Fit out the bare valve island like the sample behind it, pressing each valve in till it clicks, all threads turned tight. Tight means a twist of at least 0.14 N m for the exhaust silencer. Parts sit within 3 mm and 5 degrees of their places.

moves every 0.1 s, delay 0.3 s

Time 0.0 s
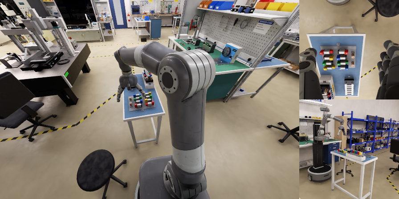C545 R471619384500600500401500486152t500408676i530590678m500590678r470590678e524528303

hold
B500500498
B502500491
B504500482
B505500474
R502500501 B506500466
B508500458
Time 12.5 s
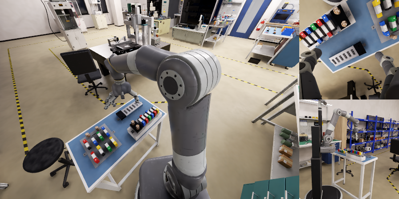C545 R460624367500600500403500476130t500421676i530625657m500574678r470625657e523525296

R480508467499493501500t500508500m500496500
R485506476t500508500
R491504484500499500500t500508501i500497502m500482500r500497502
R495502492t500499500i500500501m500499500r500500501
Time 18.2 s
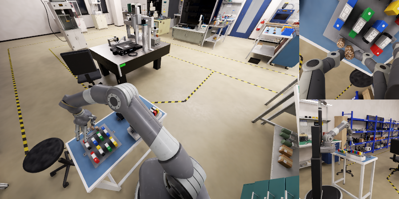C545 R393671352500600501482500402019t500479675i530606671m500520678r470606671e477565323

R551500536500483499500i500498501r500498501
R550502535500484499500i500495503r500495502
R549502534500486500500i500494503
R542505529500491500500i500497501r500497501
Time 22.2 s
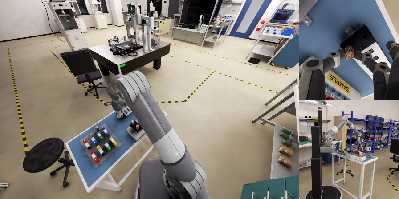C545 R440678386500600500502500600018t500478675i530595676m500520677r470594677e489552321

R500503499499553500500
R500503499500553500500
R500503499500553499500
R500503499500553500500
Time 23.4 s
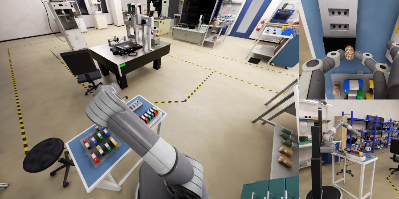C545 R440678386500600500562500422018t500478675i530595676m500520677r470594677e469560305

R500503499499530500500e486515491
R501503499499528499500e476528484
R501504499500524499500e469541478
R501503499500521500500e468551477
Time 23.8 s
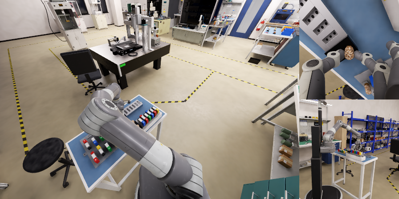C545 R440678386500600500505500400018t500478675i530595676m500520677r470594677e463564300

R500502499500518500500e473553481
R500500499500510500500e484536488
R500498499500503500500
R500498499e498505498
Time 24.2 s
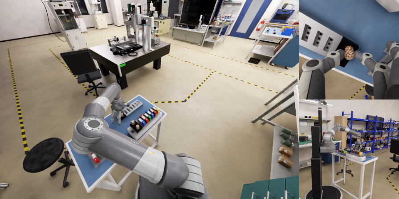C545 R441678386500600500473500404018t500478675i530595676m500520677r470594677e451580292

hold
hold
R500499499500499500500t500512495m500482493e499503499
R500501499500497500500t500504499m500495499e498506498
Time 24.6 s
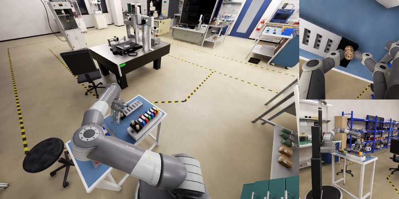C545 R440678386500600500465500406018t500478676i530595676m500520677r470594677e447590289

R500501499500493500500t500499500m500501500e497509498
R500501499500486500500t500498500m500502500
R500501499500470500500t500497500m500503500
R500500499500455500500
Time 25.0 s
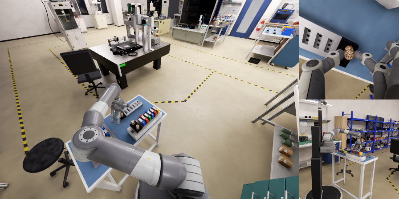C545 R440678386500600500468500405020t500477676i530595676m500520678r470594677e447591289

R501499500500449500500i500502499m500502500r500502499
R501500501500448500500e510477507
R500500500500447500500
R500499500500447500500i500512494m500501500r500513493
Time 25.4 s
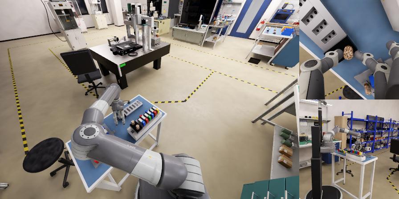C545 R440678385500600500521500402026t500474676i530595676m500523678r470594677e448587289

R500499500500448500500t500499500i500516491r500519489
R501500500500448500500i500521487r500519488
R500500500500448500500i500517488m500501500r500516489
R500499500500448500500i500513491r500512491
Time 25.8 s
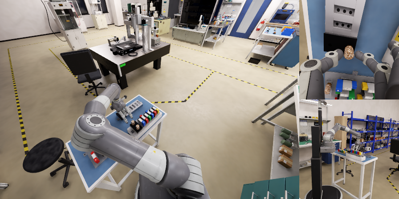C545 R440678386500600500586500449027t500474676i530602673m500524678r470602673e453577293

R500499500500448500500
R501500500500448500500i500504497r500503497
R501500500500448500500r500502498
R500499499499448500500
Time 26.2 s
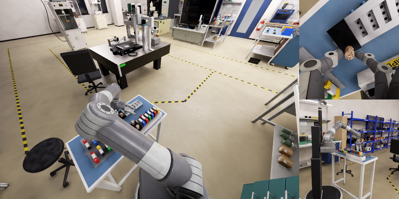C545 R440678386500600500596500528029t500473676i530623659m500525678r470622659e460567298

R500499499499448500500r500504496
R500500500500448500500
R501500500500448500500
R501500500500448500500e514493511
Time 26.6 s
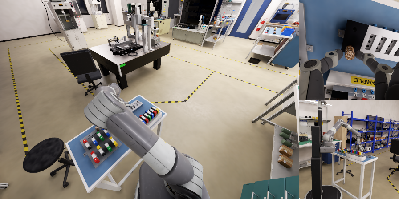C545 R440678385500600500545500589029t500473676i530624657m500525678r470622660e468560304

R500500500500448500500
R500500500500448500500
R501499501500448500500
R501499500500448500500
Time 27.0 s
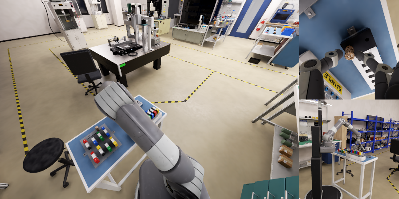C545 R440678385500600500466500594029t500473676i530625657m500525678r470622659e475556310

R500500499499448500500e512497511
R500500500499448500500
R500500501500448500500
R500500501500448500500
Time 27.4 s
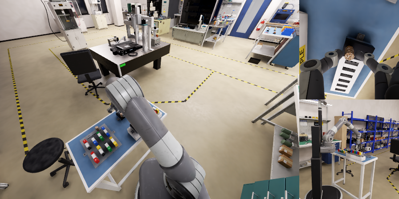C545 R440678385500600500408500539029t500473676i530625657m500525678r470622659e483553315

R500500500500448500500
R500500500500448500500
R501500500500449500500e512500509
R501500500500448500500
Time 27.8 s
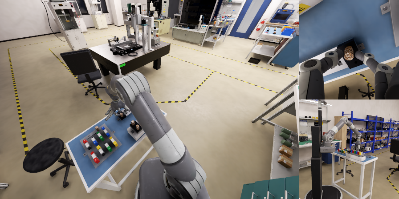C545 R440678386500600500408500460029t500473676i530625657m500525678r470622659e489552321

R500500499500448500500
R500500500500449500500
R500500500499457500500
R500500500499467500500
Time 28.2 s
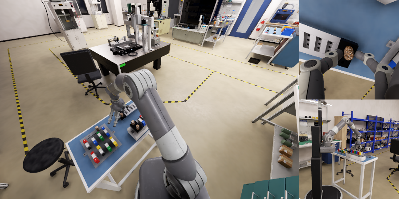C545 R440678386500600500467500406029t500473676i530625657m500525678r470622659e495552325

R500500500500482500500
R500500500500495500500
hold
hold
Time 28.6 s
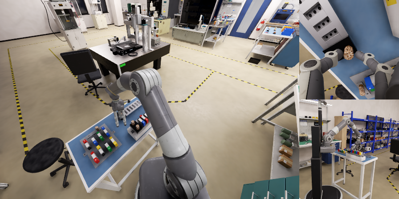C545 R440678386500600500526500403029t500473676i530625657m500525678r470622659e500553330

R500499500500501500500t500505500m500496500r500503498
R500499500500502500500t500506500
R500499500500503500500m500495500
R500500499500505500500t500500499m500495500
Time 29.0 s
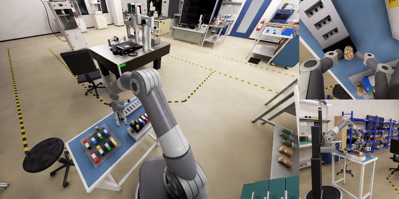C545 R440678386500600500527500404029t500473676i530625657m500525678r470622659e500553330

R501500499500511500500t500502499m500499500e495498495
R501500499500519500500t500508497i500498501m500491496r500497502
R500500500500533500500t500516495i500495504m500482493r500493506
R500500500500546500500t500520492i500492506m500476489r500493506
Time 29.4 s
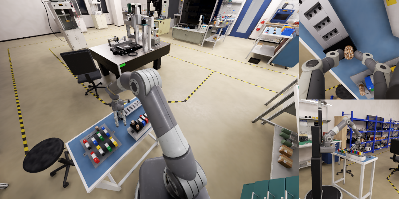C545 R440678385500600500520500402022t500475676i530625657m500521678r470624657e500553330

R501499500500551500500t500519493i500492506m500477490r500492506
R501499499500552500500i500492506r500492506
R501499499500552500500i500492505r500492506e485499486
R500499499500552500500i500492505m500476490r500492505
